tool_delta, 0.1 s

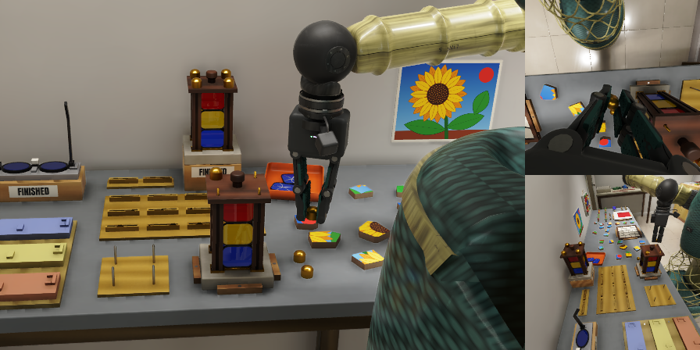R 93 476 994, -1 100 -1, -98 0 22, 16. Base. Camera 1426, 1 40 92, 100 -3 0

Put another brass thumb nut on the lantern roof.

R499512470500500448492 B500500500
